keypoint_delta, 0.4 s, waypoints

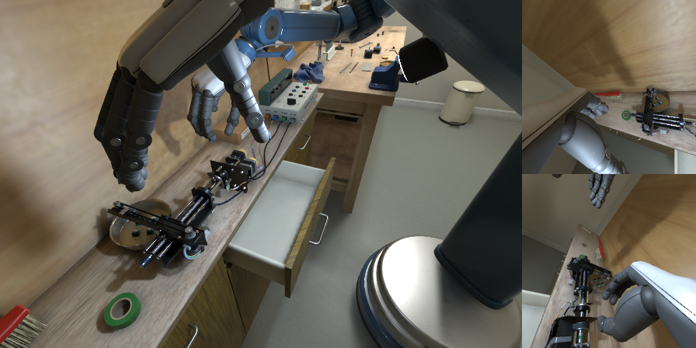R -130 332 565, -18 98 -10, -74 -20 -64, 36, tips 22 38 176, 33 95 178, 8 95 178, -14 57 93, -30 55 84. L -88 179 270, 0 100 0, 94 0 34, 136, tips 21 15 175, 30 -148 177, 6 -149 178, -18 -150 173, -40 -147 146. Camera 1381, -4 65 76, 100 6 0

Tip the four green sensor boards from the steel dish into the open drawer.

R381574434463499484481480463t500500500i500501501m501501500r500499500l501499500 L500500499499501501499501501
